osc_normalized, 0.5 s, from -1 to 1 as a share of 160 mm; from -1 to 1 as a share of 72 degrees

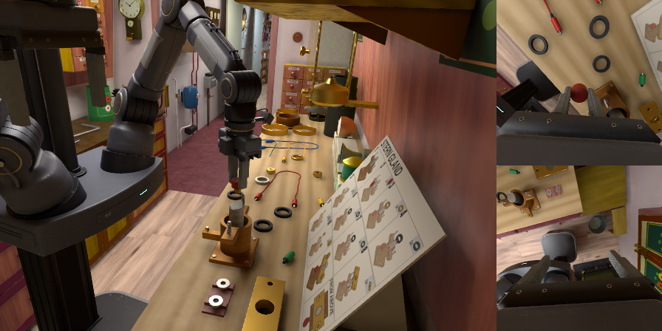R 371 -314 350, 0 0 -100, 0 -100 0, 110. L 478 40 114, 0 0 -100, 85 -53 0, 29. Base. Camera 750 -629 453, -32 87 -38, 93 36 4

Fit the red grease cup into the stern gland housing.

[0.000, -0.003, -0.001, 0.000, 0.000, 0.000, -1.00, -0.103, -0.655, 0.001, 0.005, 0.005, 0.579, 0.61, 0.000, 0.000, 0.000]
